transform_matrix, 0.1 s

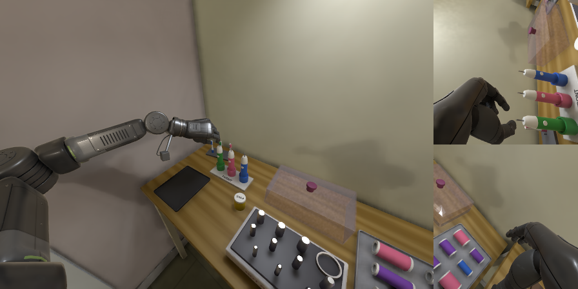R 380 -373 258, 0 0 -100, 100 0 0, 96, tips 15 -12 123, 21 106 124, 4 106 125, -13 107 122, -28 104 102. L 591 269 194, 65 -8 -75, -21 93 -28, 9, tips 15 -29 124, 16 -63 124, 7 -44 73, -10 -40 65, -21 -39 58. Base. Head 24 25. Camera 163 38 500, 74 38 -55, 41 -91 -7
right matrix: 0.000 1.000 -0.002 0.380 1.000 0.000 0.001 -0.373 0.001 -0.002 -1.000 0.258; gripper: 0.096; thumb: 0.015 -0.012 0.123; index: 0.021 0.106 0.124; middle: 0.004 0.106 0.125; ring: -0.013 0.107 0.122; little: -0.028 0.104 0.102
left matrix: -0.726 -0.215 0.653 0.591 -0.346 0.935 -0.077 0.269 -0.594 -0.282 -0.753 0.194; gripper: 0.009; thumb: 0.015 -0.029 0.124; index: 0.016 -0.063 0.124; middle: 0.007 -0.044 0.073; ring: -0.010 -0.040 0.065; little: -0.021 -0.039 0.058
base: 0.000 0.000 0.000
head: 0.426 0.433

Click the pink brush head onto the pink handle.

right matrix: 0.000 1.000 -0.002 0.380 1.000 0.000 0.002 -0.373 0.002 -0.002 -1.000 0.258
left matrix: -0.716 -0.362 0.597 0.605 -0.477 0.878 -0.040 0.267 -0.510 -0.313 -0.801 0.207; gripper: 0.006; thumb: 0.016 -0.029 0.123; index: 0.015 -0.063 0.124; middle: 0.006 -0.044 0.074; little: -0.021 -0.040 0.059
